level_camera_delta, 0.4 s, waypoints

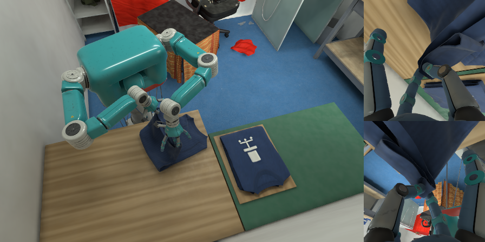R -132 926 614, 30 92 26, -50 -8 86, 0, tips 0 -7 122, 75 0 122, 0 5 126, -75 0 122. L -26 926 411, 11 92 -37, -45 37 81, 0, tips 0 5 123, 76 0 122, 0 -8 126, -75 0 122. Base. Camera 1132, 0 86 50, 100 0 0

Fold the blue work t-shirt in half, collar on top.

R478500498500509500500t500529475i500500500m500454448r500500500 L461500490500509500501t500467471i500500500m500545448r500500499 B512496544
